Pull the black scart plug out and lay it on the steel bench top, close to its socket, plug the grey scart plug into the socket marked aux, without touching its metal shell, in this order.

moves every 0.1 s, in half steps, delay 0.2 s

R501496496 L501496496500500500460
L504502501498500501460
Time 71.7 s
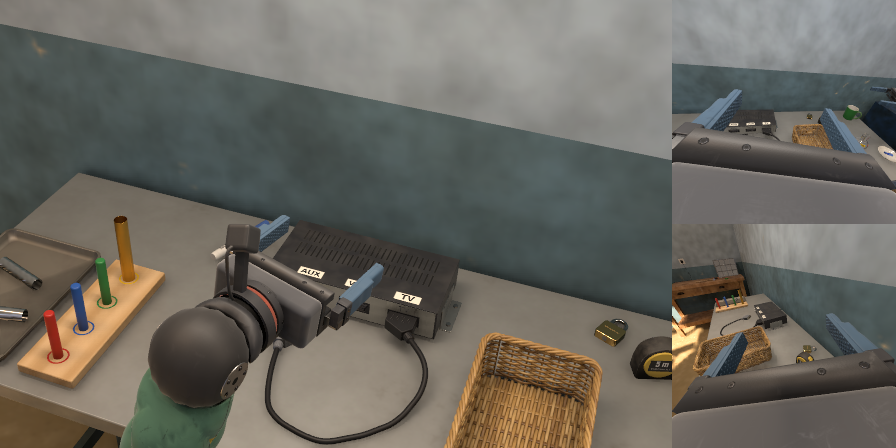C536 R653670449428507569568485572110e760719318 L502639432554507584583511446110e442752354

L507512510495498503460
R501498498 L513530527488496505460
L519546543479496509500
L524560555474494511500
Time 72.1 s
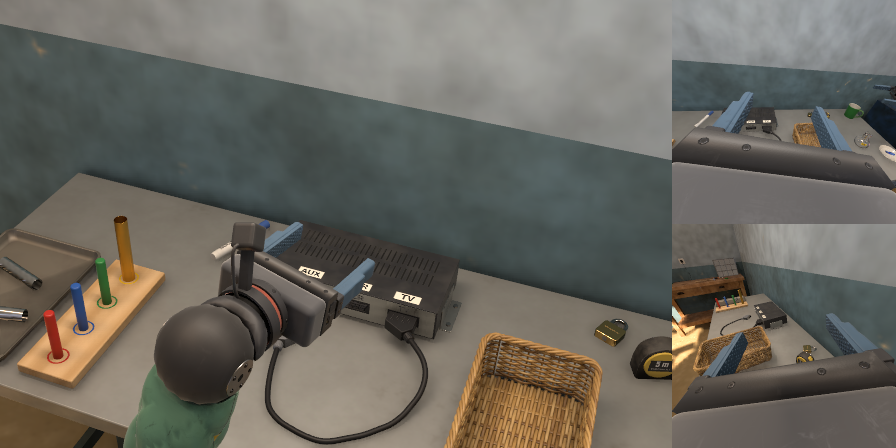C536 R653670449428507569568485572110e760719318 L504643435552512584584510446064e440751354

L528570562470492512500
L530574564467492514500
L529572566469492514500
L528572564469492514500
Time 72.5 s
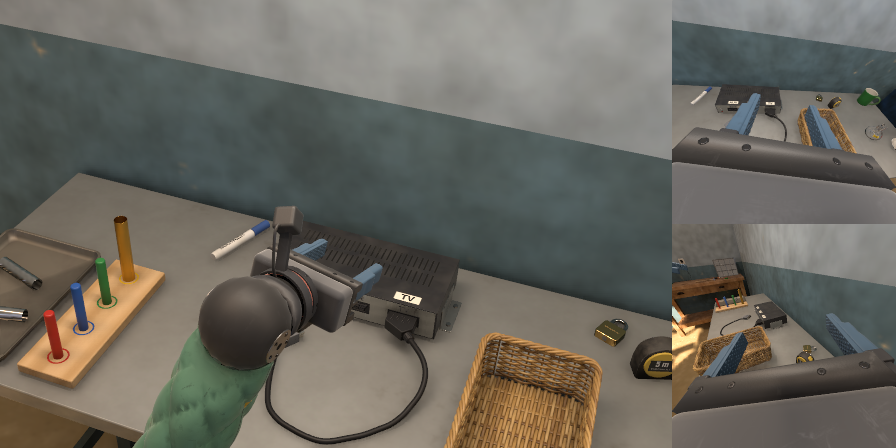C536 R653670449428507569568485572110e760719318 L510659450546536581586506449064e433741355

L530574564467492514500
L530572563468492512500
L530574564467492514500
L524562555471494513500
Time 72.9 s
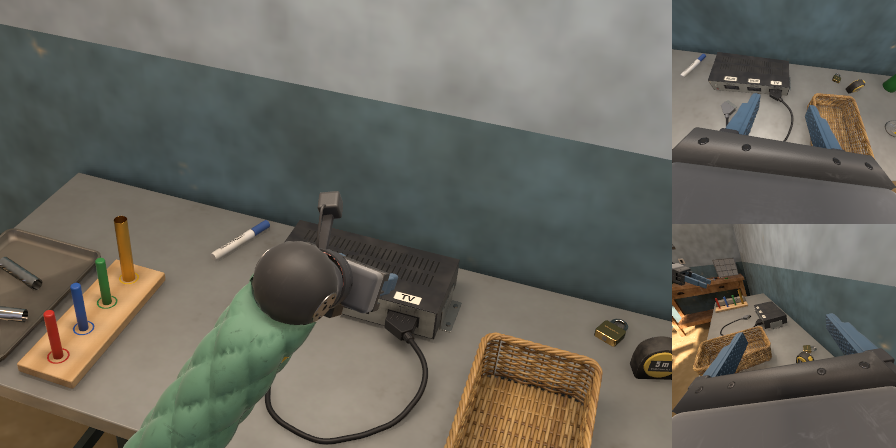C536 R653670449428507569568485572110e760719318 L516676465537559572588502453064e425724361

L519548543479494509500
L517540534481496507500e490424535
L514536531483496508500e494422536
L512536532483496508500e516464546
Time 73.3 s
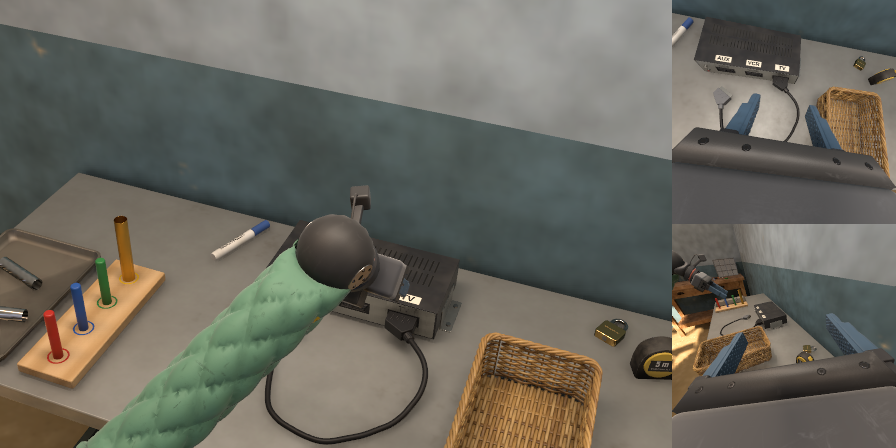C536 R653670449428507569568485572110e760719318 L521689476529574561590501457064e421706368

L514538533481496507500
L517540536481496507500
L521548543479494509500
L526560553474492511500
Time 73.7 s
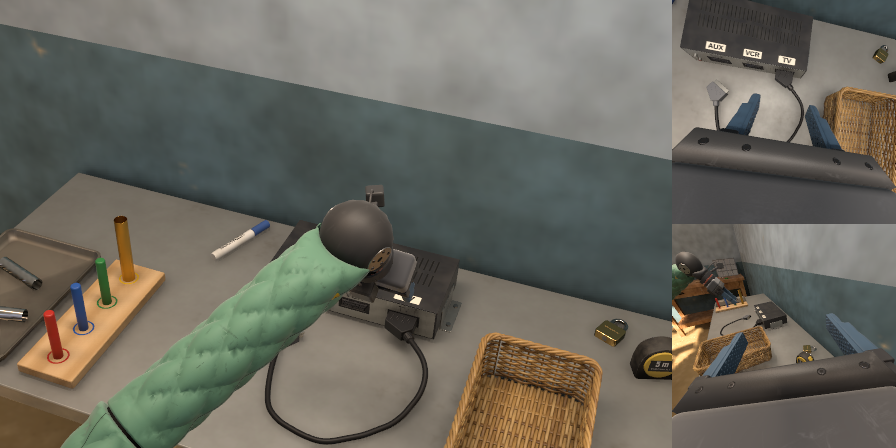C536 R653670449428507569568485572110e760719318 L524698484522583551591500460064e427704378

L526568553474494509500
L524570546481496509500
L515562535488496507500
L512552524
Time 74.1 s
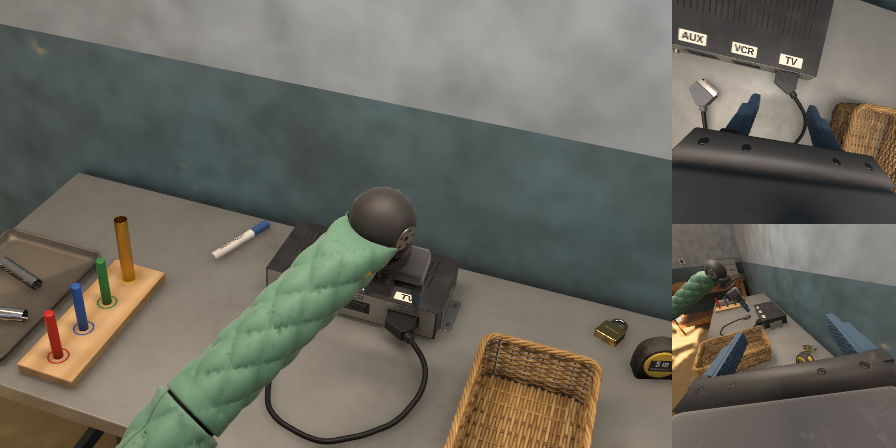C536 R653670449428507569568485572110e760719318 L529714496514593535593500464064e442713392

R499496496 L508540515498500501500
L504524507
L501510502
hold
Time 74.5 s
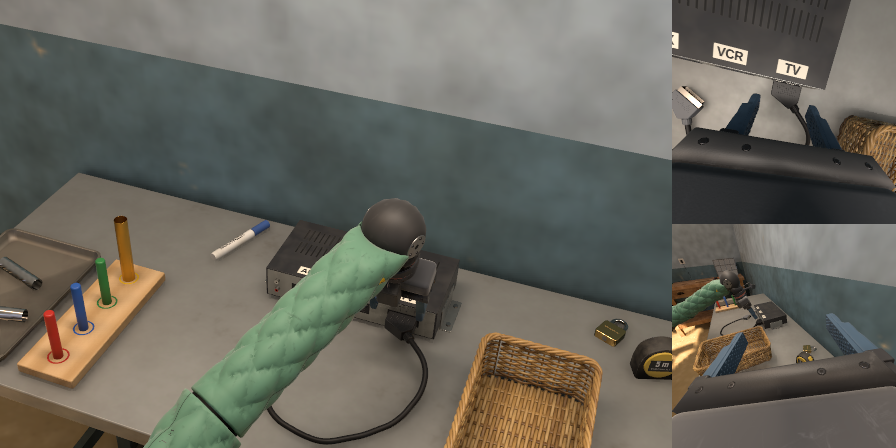C536 R653670449428507569568485572110e760719318 L531723501512594532593500464064e446716395

hold
hold
R501496496 L501496498
hold
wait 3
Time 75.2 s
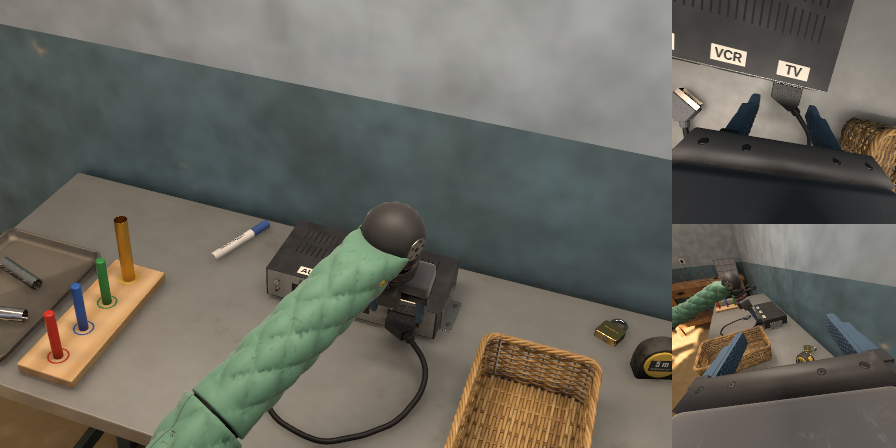C536 R653670449428507569568485572110e760719318 L531724501512594532593500464064e446717395

hold
L504492495
hold
L501494496
hold
R501498498
hold
L502502499
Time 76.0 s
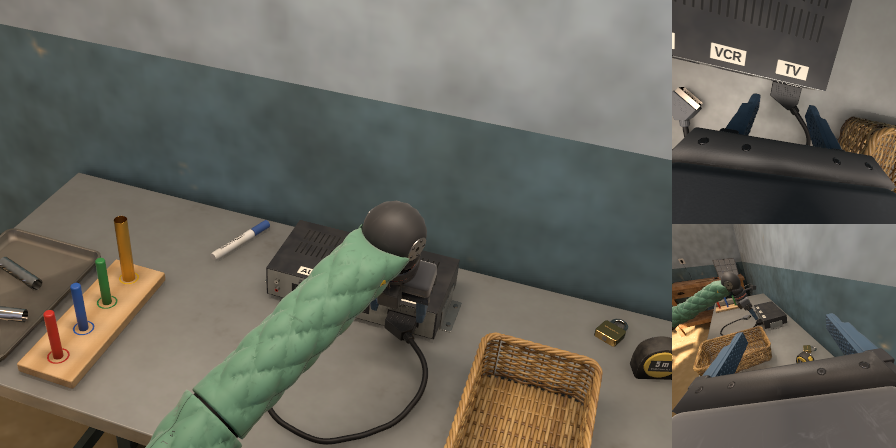C536 R653670449428507569568485572110e760719318 L531724501512594532593500464064e446717395

L503510503
L505524505
L508534508502500499500
L506534510
L504526507
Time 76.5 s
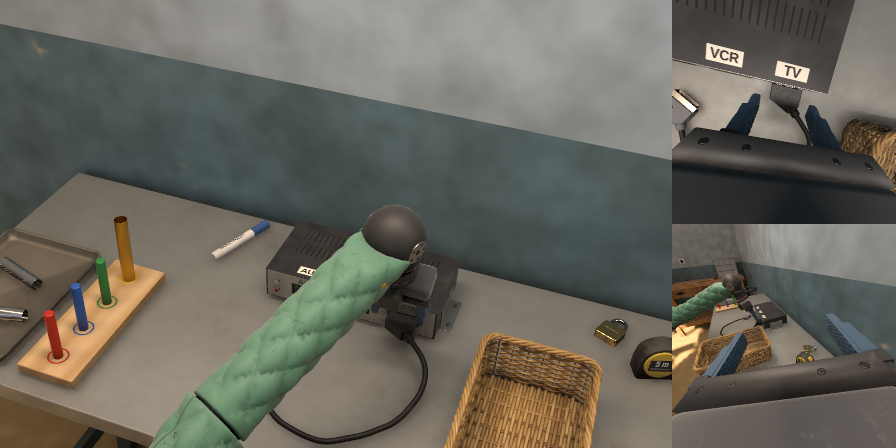C536 R653670449428507569568485572110e760719318 L532728502512594532593500464064e447719394

L503516505
L503510503e519518507
hold
hold
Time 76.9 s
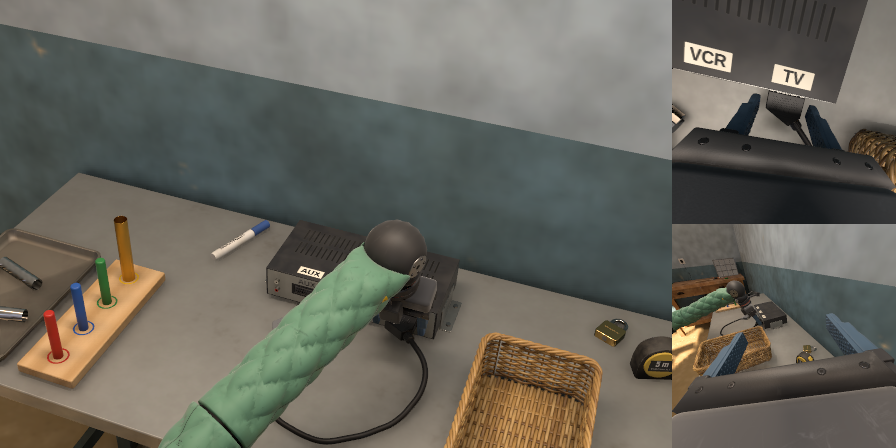C536 R653670449428507569568485572110e760719318 L533734504512594533593500464064e448721394

L501496498500500500460
L501498498500500500460
L501496498500500500460
L501496498500500500490
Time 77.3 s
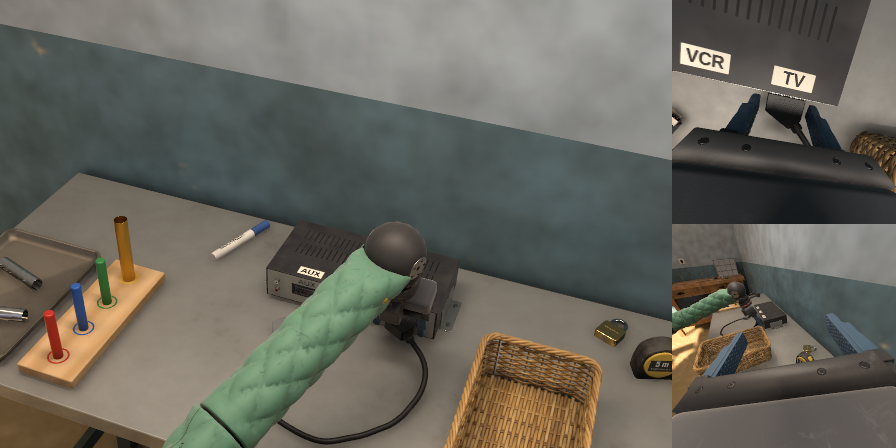C536 R653670449428507569568485572110e760719318 L533735504513594533593500464053e448722394

L501496498500500500490
L501496498500500500490
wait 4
L498496491
L494496484
L493496475
L490496468
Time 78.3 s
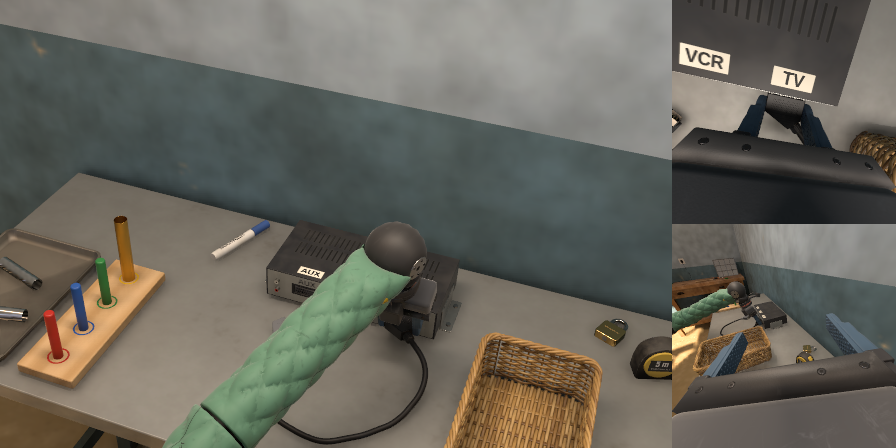C536 R653670449428507569568485572110e760719318 L533735504513594533593500464047e448722394

L490496468
L493496479
L498498491
hold
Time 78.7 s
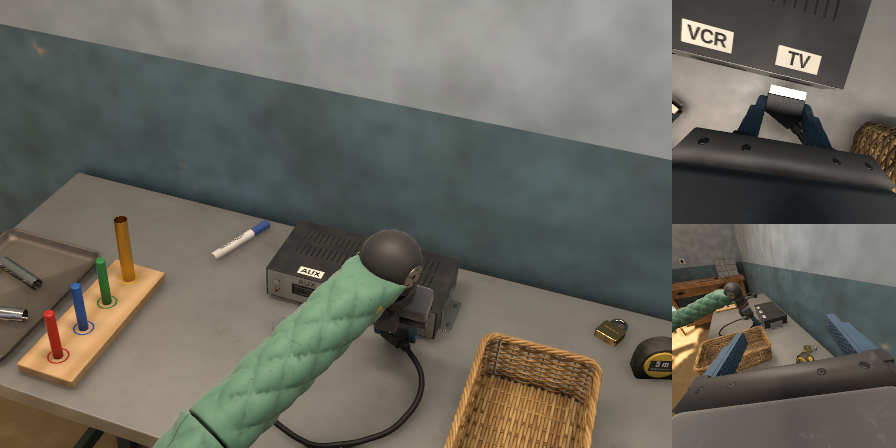C536 R653670448428507569568485572110e760719318 L531735499513594533593500464047e443720390

L501496498
hold
hold
hold
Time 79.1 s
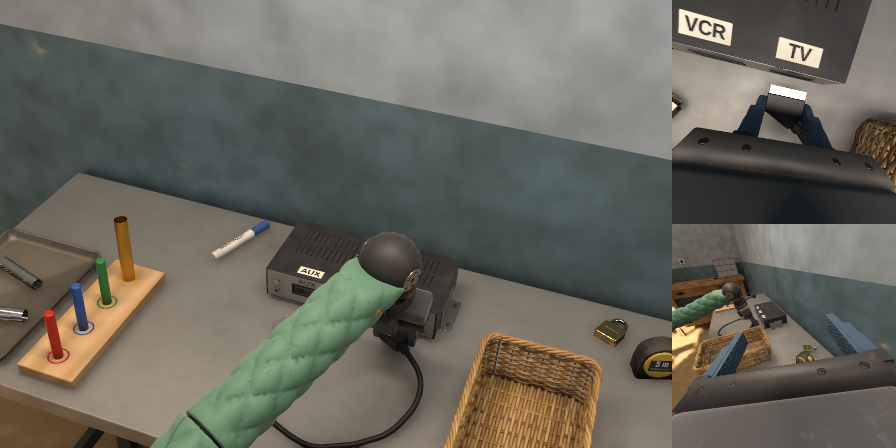C536 R653670449428507569568485572110e760719318 L531735498513594532593500464047e443720390

L496500491
L491504481
L483508470
L479512465
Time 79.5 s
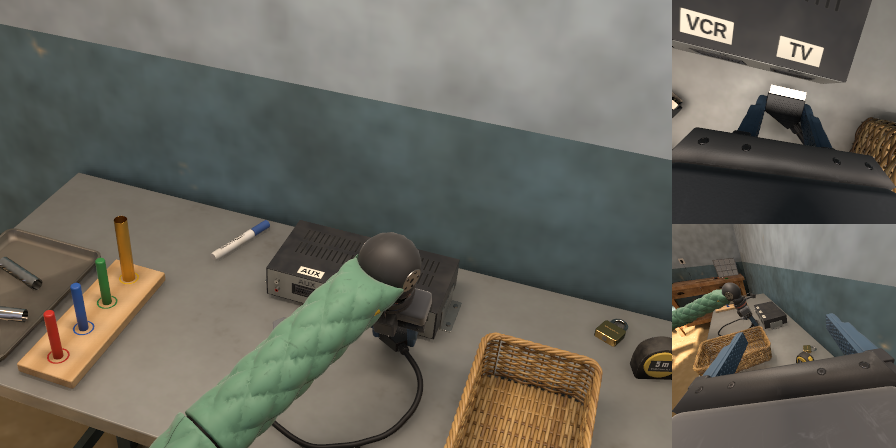C536 R653670449428507569568485572110e760719318 L530735497513594533593500464047e441719388

L483516472
L490516483
L496514491
L499510496500500500517
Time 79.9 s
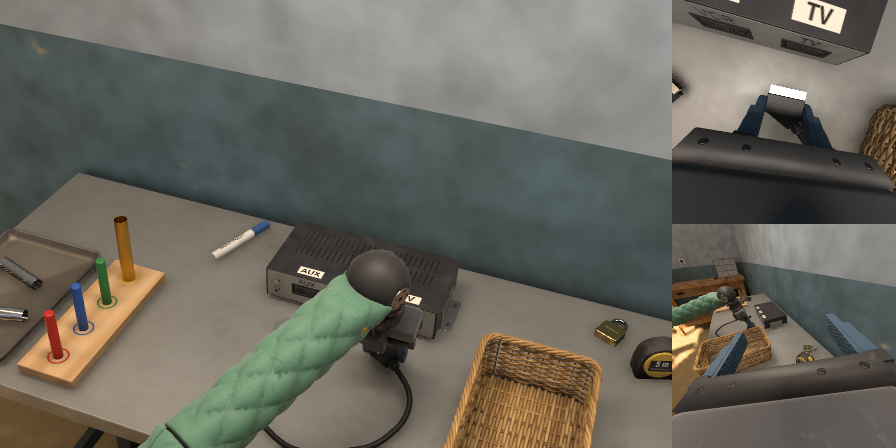C536 R653670448428507569568485572110e760719318 L526739491513594533593500464047e436718383

L501504498
R501496496
hold
hold
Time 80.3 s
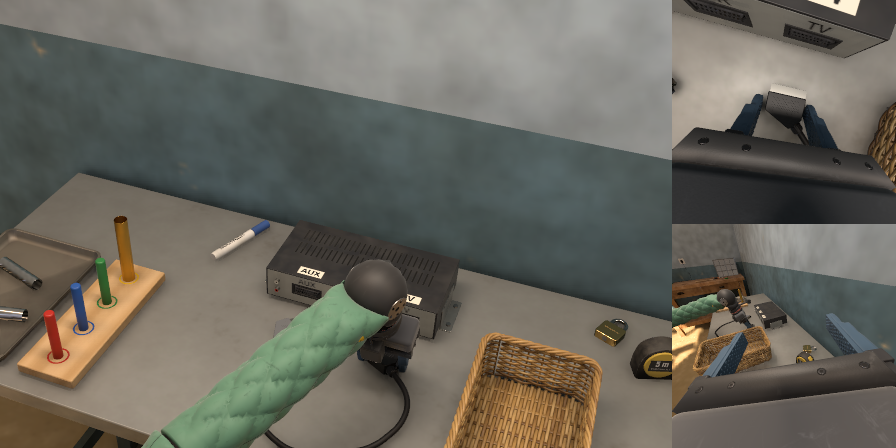C536 R653670449428507569568485572110e760719318 L526742491513594532593500464064e435718382

hold
L500484494
L495470488
L488444482502502501500
L479430479500508500500
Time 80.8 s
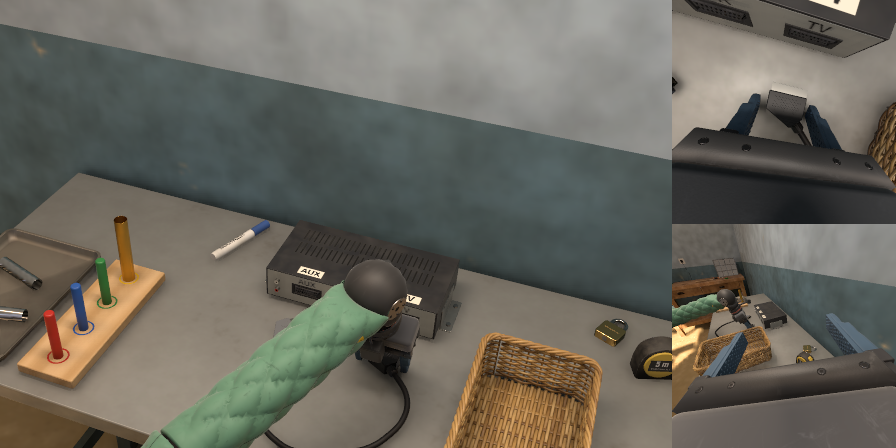C536 R653670449428507569568485572110e760719318 L526740490513594532593500464064e435716382

L458442494500520500500
L438466512500530500500e479474486
L430484520500536500500
L431492524500538500500
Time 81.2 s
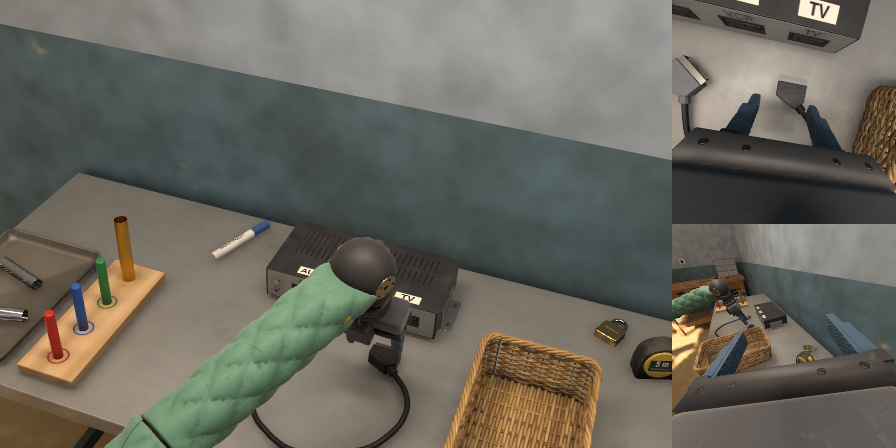C536 R653670448428507569568485572110e760719318 L519728489516594531589500454064e428708378

L431494524501536498500
L433494523502536499500
L431492522502538501500
L431494522500536500500
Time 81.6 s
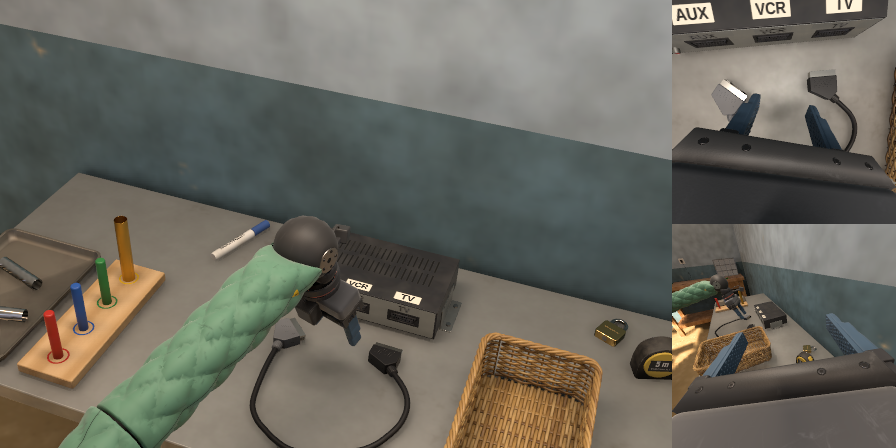C536 R653670449428507569568485572110e760719318 L505727494524594526575499434064e424703375

L433494523500534500500
L440498520502532501500
L454504516502526501500
L470514512500520500500
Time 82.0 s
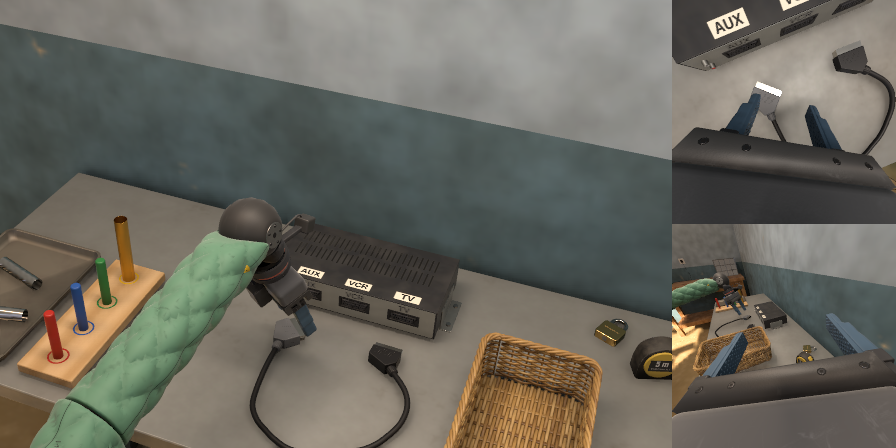C536 R653670449428507569568485572110e760719318 L488727500531593519552500414064e423699375

L490518507500512500500
L501514502
hold
L501498498
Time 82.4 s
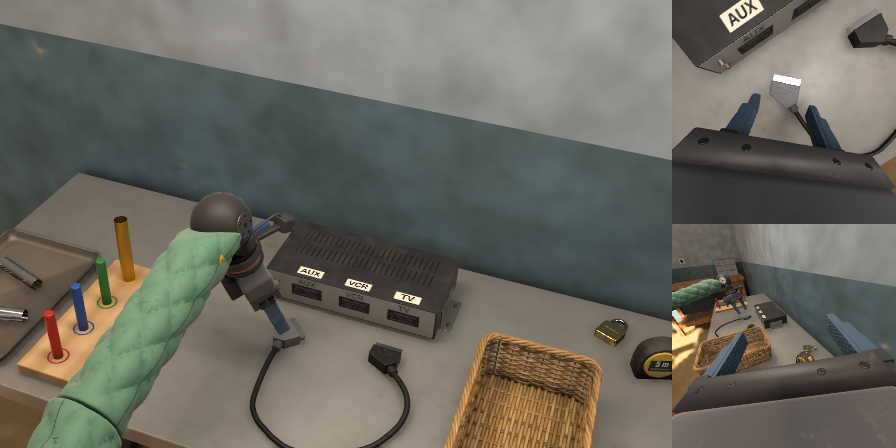C536 R653670449428507569568485572110e760719318 L483730503534593514540500408064e425701376

hold
hold
hold
L505504497e514520510
L509512498502498501500e516526511
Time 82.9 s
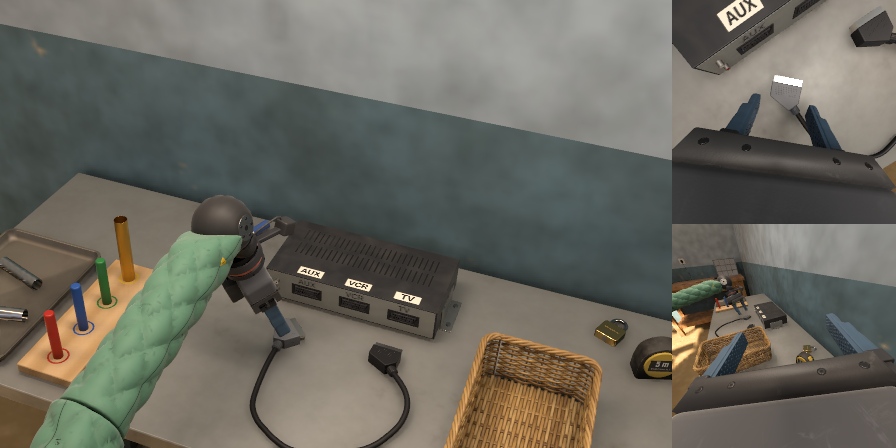C536 R653670449428507569568485572110e760719318 L483731503534593515540500408064e425702377

L512524501
L512532501499496502500
L512530501
L510522501500498500500
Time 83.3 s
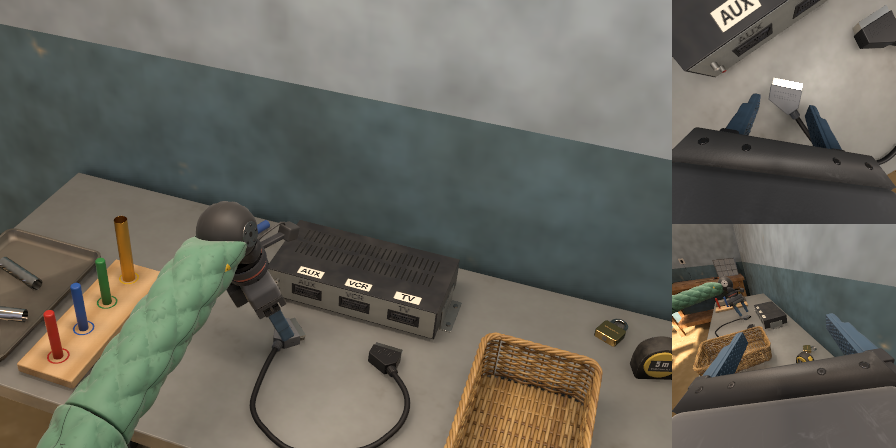C536 R653670449428507569568485572110e760719318 L485736504533593515541500409064e426705377

L508516500
L504510499
hold
hold
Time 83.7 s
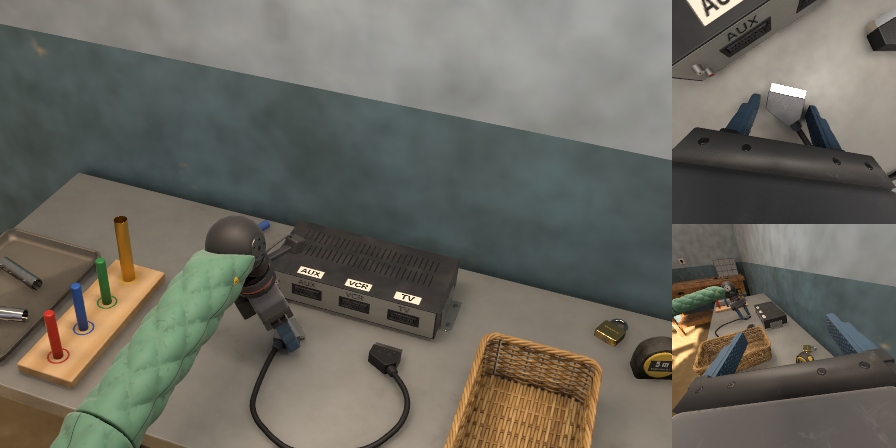C536 R653670449428507569568485572110e760719318 L487741505533593515542500409064e428707377

L501494496502500501460
L501496496502500501460
L501496498500500500460
L501496498500500500460
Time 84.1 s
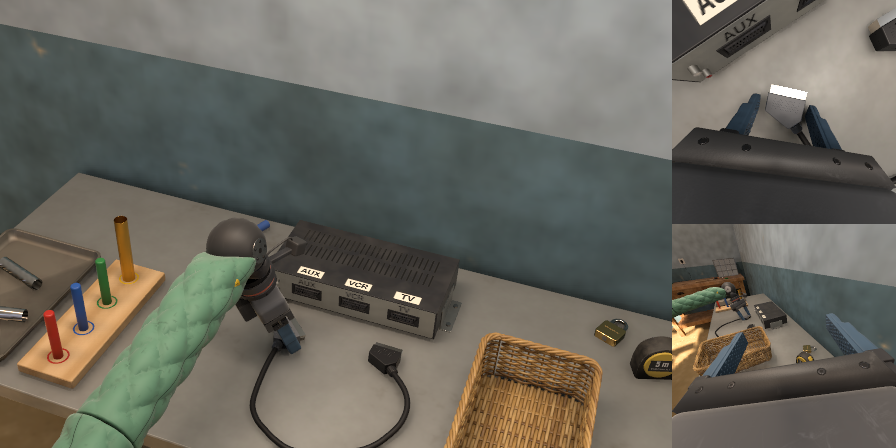C536 R653670449428507569568485572110e760719318 L487742505533593516542501409064e427707377

L501496498500500500490
L501496498500500500490
L501496498500500500490
hold
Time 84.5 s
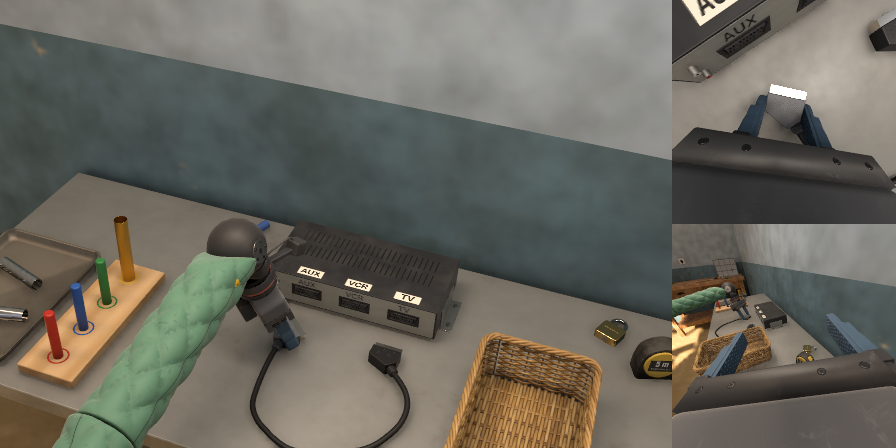C536 R653670449428507569568485572110e760719318 L487742505533593516542500409047e428707377

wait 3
L501482496
L501470496500498500500
L502470499500486500500
L504478501500474500500
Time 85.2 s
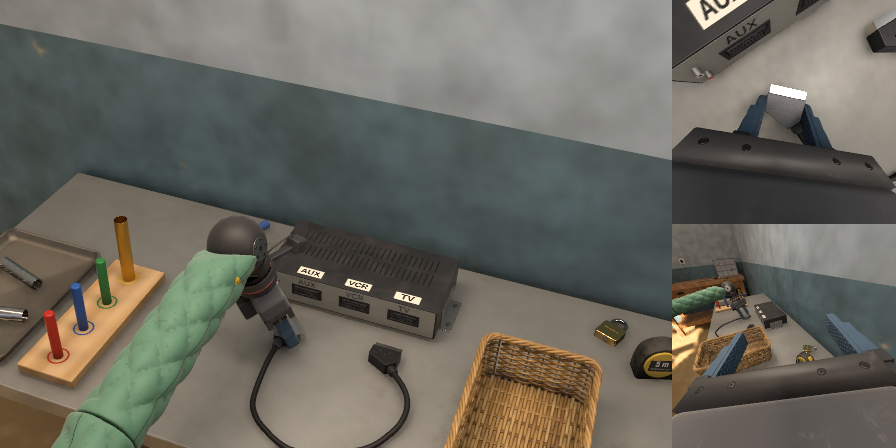C536 R653670449428507569568485572110e760719318 L487739505533593516543500410047e427706378

L503484503500468500500
L505488505500464500500
L505492505502462501500
L505494504502462501500
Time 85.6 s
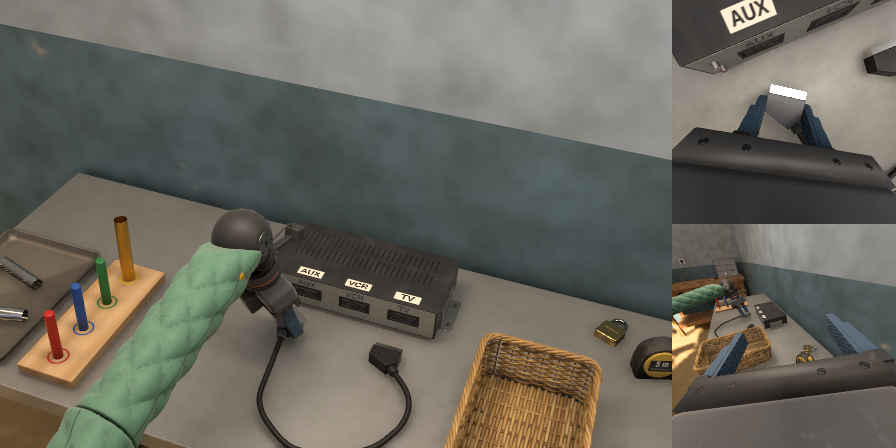C536 R653670449428507569568485572110e760719318 L488736506529593522559500420047e427705377

L503492503500462500500
L503492503500464500500e516522511
L503494503502466501500
L505496504502468501500
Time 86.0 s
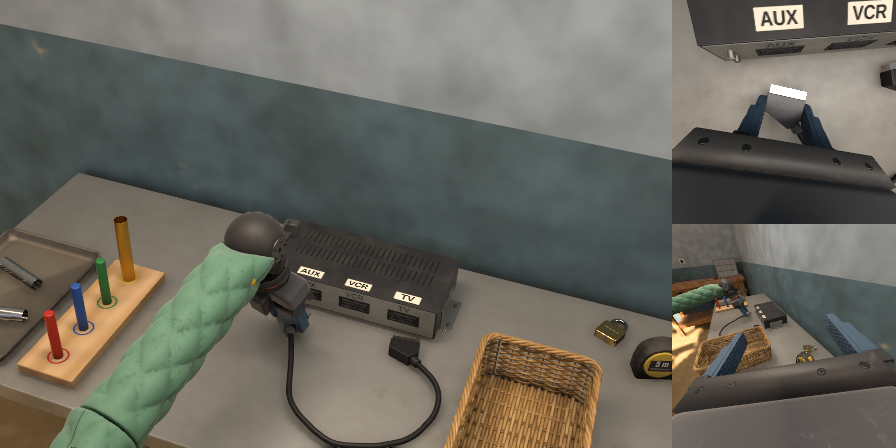C536 R653670449428507569568485572110e760719318 L489735508521593530582500443047e427706377

L503494503500472500500
L503494503500480500500
L506494508500486500500
L507494512500490500500
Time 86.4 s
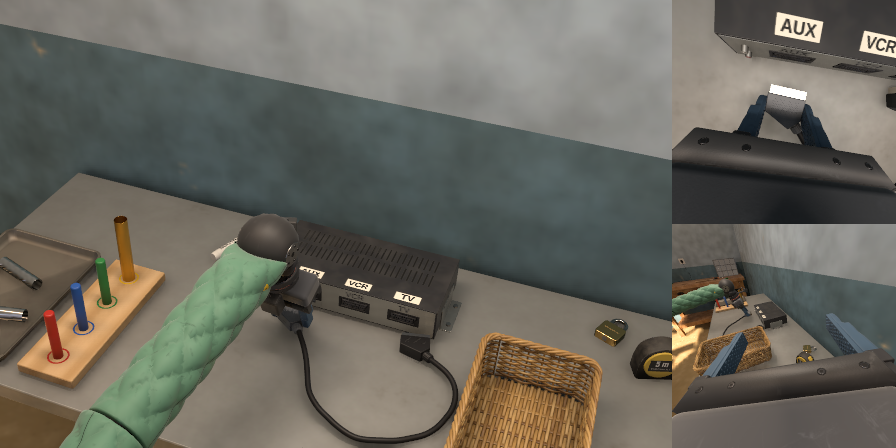C536 R653670449428507569568485572110e760719318 L490735509514593534592501460047e428707378

L505494512
L504496507
L503496503
hold
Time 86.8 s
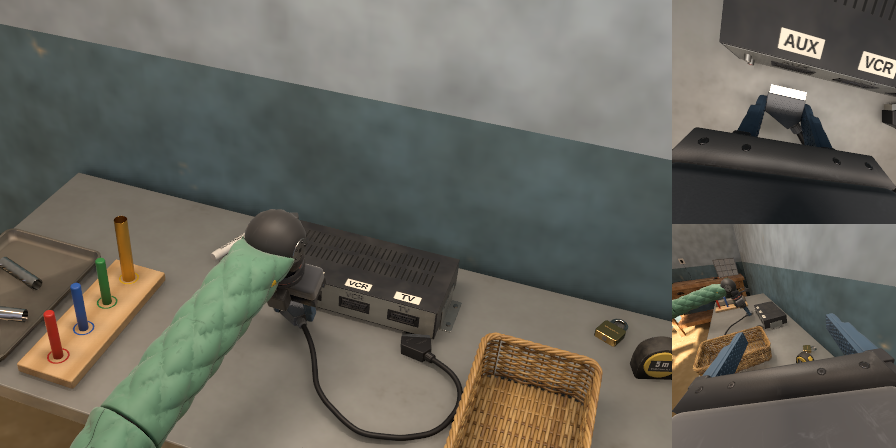C536 R653670449428507569568485572110e760719318 L491735512513593534593500464047e431709381

hold
hold
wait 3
L504496507
L508496517500498500500
